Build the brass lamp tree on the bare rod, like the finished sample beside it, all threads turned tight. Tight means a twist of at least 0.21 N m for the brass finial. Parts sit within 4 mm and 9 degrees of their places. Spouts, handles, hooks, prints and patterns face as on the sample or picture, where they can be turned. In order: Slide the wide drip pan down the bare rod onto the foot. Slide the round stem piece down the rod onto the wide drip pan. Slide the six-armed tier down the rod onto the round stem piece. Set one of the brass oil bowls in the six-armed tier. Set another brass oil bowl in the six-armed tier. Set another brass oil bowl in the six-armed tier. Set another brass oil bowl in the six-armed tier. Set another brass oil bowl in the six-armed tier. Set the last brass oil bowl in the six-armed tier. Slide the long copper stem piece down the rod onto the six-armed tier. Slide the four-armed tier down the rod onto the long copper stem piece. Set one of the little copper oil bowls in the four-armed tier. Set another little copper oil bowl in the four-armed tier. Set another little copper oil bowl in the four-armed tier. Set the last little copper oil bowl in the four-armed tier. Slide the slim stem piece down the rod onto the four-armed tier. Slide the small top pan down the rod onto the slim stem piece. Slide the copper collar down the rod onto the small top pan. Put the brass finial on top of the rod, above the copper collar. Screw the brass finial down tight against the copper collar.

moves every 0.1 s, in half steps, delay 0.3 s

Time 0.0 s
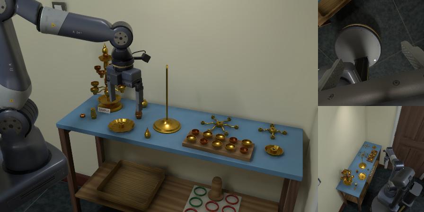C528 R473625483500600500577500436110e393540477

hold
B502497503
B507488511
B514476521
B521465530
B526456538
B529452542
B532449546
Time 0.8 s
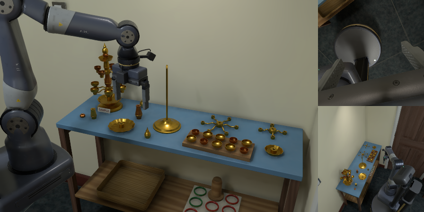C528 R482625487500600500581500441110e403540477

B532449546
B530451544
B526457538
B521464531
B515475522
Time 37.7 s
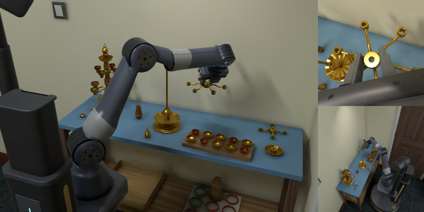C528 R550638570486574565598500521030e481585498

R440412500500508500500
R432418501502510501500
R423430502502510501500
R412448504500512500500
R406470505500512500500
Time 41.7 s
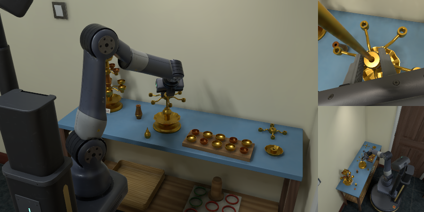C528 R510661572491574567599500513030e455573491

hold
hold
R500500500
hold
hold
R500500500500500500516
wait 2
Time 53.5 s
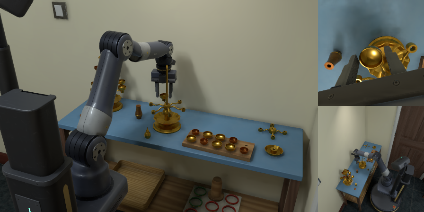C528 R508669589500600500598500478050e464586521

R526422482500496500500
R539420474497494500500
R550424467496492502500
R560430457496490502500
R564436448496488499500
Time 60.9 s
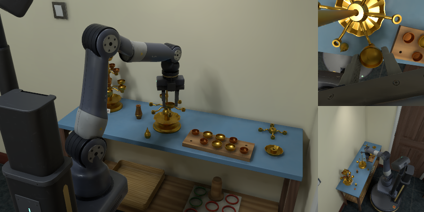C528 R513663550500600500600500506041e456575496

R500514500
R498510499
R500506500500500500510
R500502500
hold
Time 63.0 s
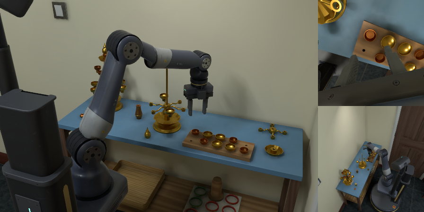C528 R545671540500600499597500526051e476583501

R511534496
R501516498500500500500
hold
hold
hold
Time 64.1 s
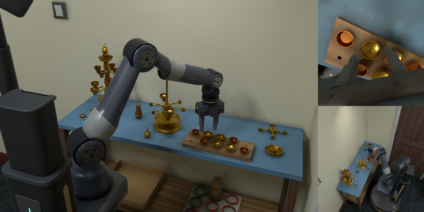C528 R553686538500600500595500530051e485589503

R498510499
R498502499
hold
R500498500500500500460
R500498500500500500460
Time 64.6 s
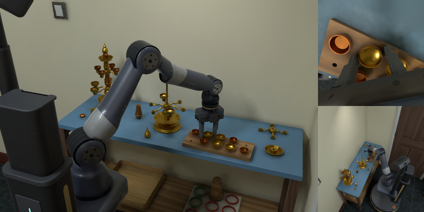C528 R553692538500600500595500530051e488591505

R498500499500500500460
R498500499500500500460
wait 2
R500486500
R499470502
R497446508
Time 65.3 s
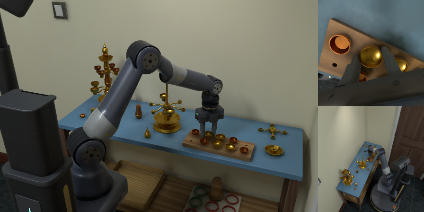C528 R553692538500600500595500530040e488591505

R492426517
R487422538
R481428558
R476438572500502500500
R471446581
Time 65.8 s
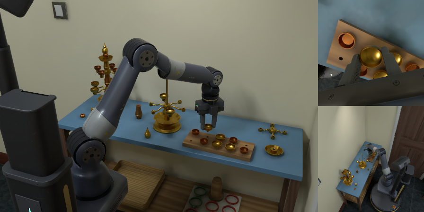C528 R552679541500600500595500530040e483588504

R469454584500504500500
R468458586
R465460586502504501500
R459460584
R449462574501504498500
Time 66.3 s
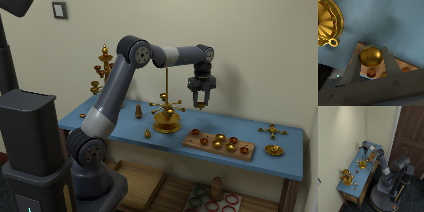C528 R545664562500600499596500528040e479589513

R437460563501504498500
R423462545
R410468527
R405482506
R403496489
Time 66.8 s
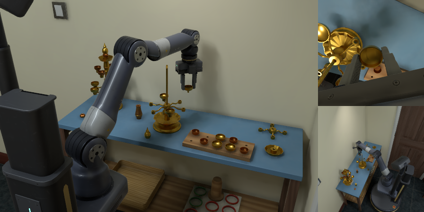C528 R533654582501600500597499525040e475591520

R401510478500498503500
R405518473
R418528476500496500500
R433534479
R458530486
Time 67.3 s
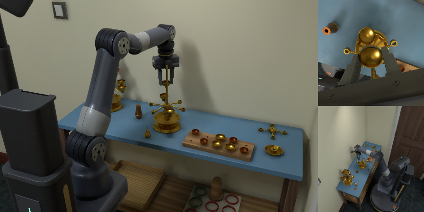C528 R505652583500600500597500525040e457579511

R482522491
R495512496
hold
hold
hold
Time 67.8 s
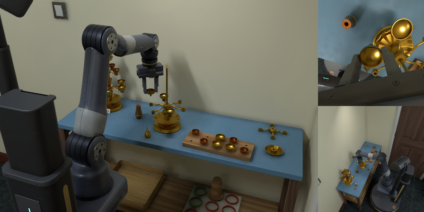C528 R492659579501600500596499527040e452577507

hold
R502506494
R504516488
R504522488
R502526491
R499524494
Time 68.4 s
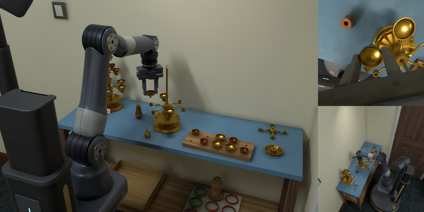C528 R492661578501600500596499527040e453577507

R500518497
R500514500
R501516498
R500510497
R498504499500500500510
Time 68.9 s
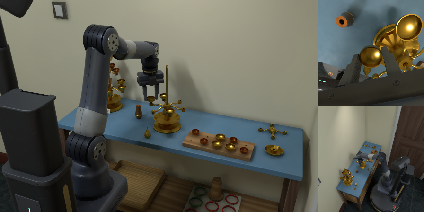C528 R492667577501600500596499527040e453577508

R500500500
hold
hold
hold
hold
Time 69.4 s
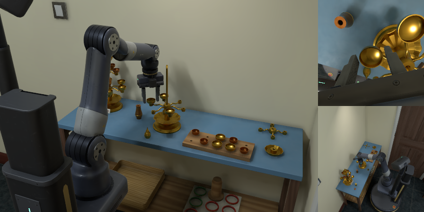C528 R492669577501600500596499527050e454578509

R500486497
R498470496
R494456485499498502500
R486448472496496499500
R478458456494496498500
R473472442494494498500
R486486432491494498500
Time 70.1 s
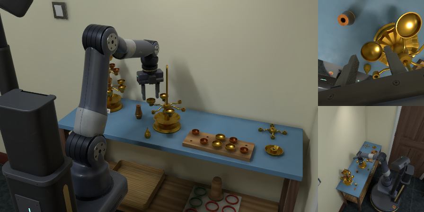C528 R492663576500600500596500527050e452577506

R504494428493494500500
R534502425496496499500
R558508426
R575512434500498500500
R584514438
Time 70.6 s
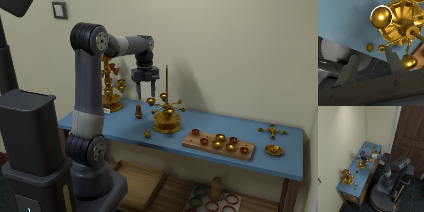C528 R489657558502600494594500533050e446572492

R588514443
R587514448503500500500
R589514449
R592516451503500500500
R592516454
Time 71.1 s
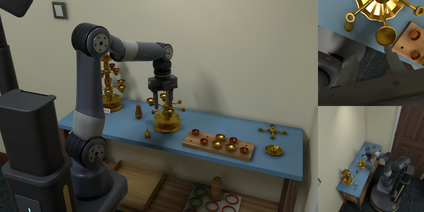C528 R510660541502600494594500534050e451573491

R593516457502500501500
R593516463503500500500
R595520467503500500500
R595524467503500500500
R592530467
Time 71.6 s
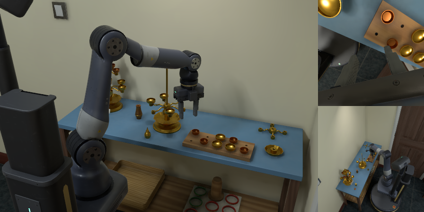C528 R535665528500600497594501534050e467577493

R587536468501500498500
R586542469503500500500
R574546471
R561550476
R535540486
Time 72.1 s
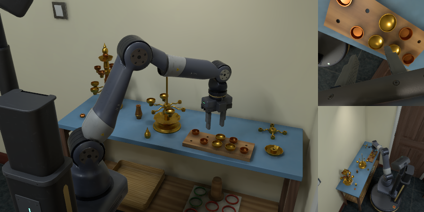C528 R561673519500600499594500534050e487588494

R515528494
R504514498
hold
hold
hold
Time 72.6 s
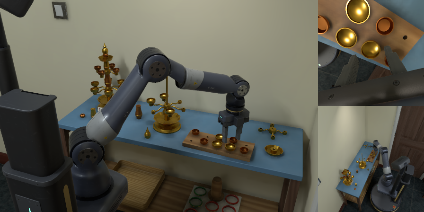C528 R572683514500600500594500534050e496594494

hold
R498508499
R497520498
R497532498
R497536498
R498526499
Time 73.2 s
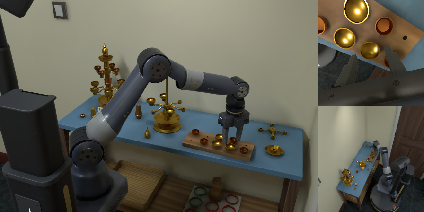C528 R572685514500600500594500534050e496595494

R500510500
R498502499
hold
hold
R500498500500500500460
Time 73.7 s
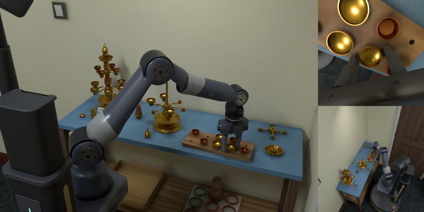C528 R572692514500600500594500534050e498597494

R500498500500500500460
R497498500500500500460
R497498500500500500460
hold
hold
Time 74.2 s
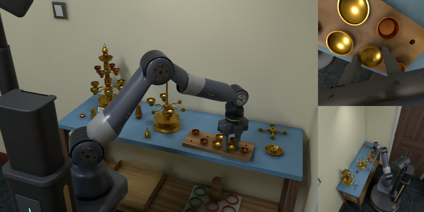C528 R572692514500600500594500534041e498597494

R498486499
R498470499
R495446504
R489428514
R476422529500498500500
R460424543
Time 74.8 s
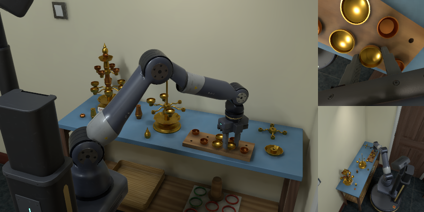C528 R572687514500600500594500534040e496594494

R452432554
R446442562502498501500
R441448565
R438452566500498500500
R439454567
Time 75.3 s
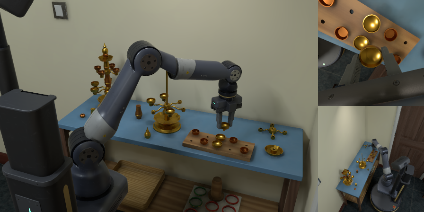C528 R563668525500600500594500535040e485587497

R439458567
R439462567502498501500
R437468567
R433482572500498500500
R434498571500498500500
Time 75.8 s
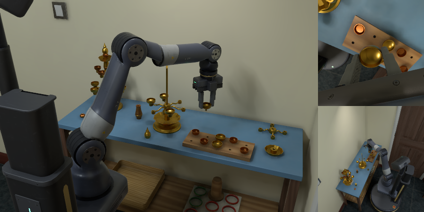C528 R548656542500600500593500536040e475582500

R445516559
R459530544502498501500
R477534528
R490526510
R497512500
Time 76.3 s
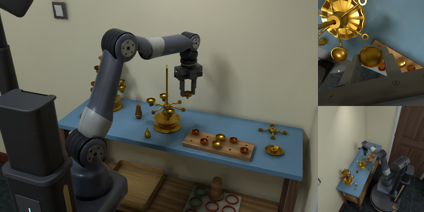C528 R530655562500600500593500538040e468581507

hold
hold
R503506492
R504514488
R504522488
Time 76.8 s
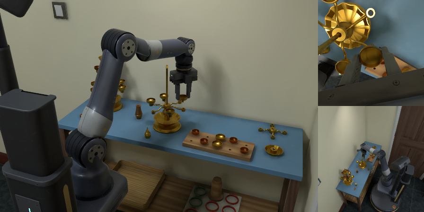C528 R528660564500600500592500538040e468581508

R502524491
R501524496
R500518497
R500516497
R498514499
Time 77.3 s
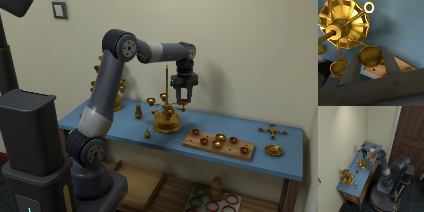C528 R529665562500600500592500538040e469582507

R500510500
R500504500500500500510
hold
hold
hold
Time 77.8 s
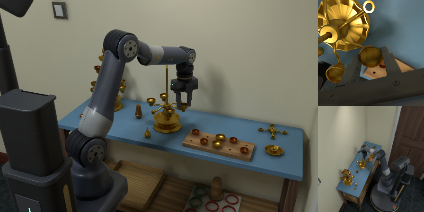C528 R529669562500600500592500538046e469582508

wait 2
R498486499
R501470496
R509458484500502500500
R521456468500506500500
R539466444500510500500
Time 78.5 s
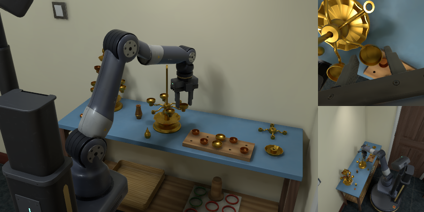C528 R529667562500600500592500538050e469582508

R551482426498512499500
R558500416498514499500
R561514416500514500500
R559530419500512500500
R555542424500512500500
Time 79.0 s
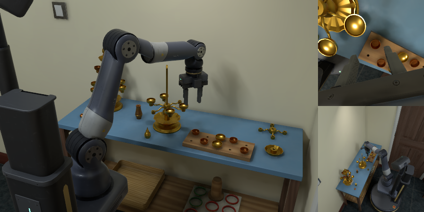C528 R540659546500600500596500529050e471580501

R551552429500512500500
R549560435498510499500
R540566447498508499500
R530566460500506500500
R517552478501504498500
